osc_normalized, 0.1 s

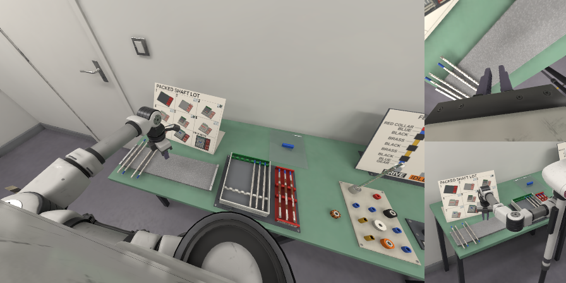R 562 344 896, -1 0 -100, -50 -87 1, 17. Base. Head 16 49. Camera 245 22 1439, 64 18 -75, 28 -96 0

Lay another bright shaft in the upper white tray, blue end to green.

[-0.005, 0.141, -0.028, 0.007, -0.003, 0.180, 0.69, 0.000, 0.000, 0.000, 0.000, 0.000]
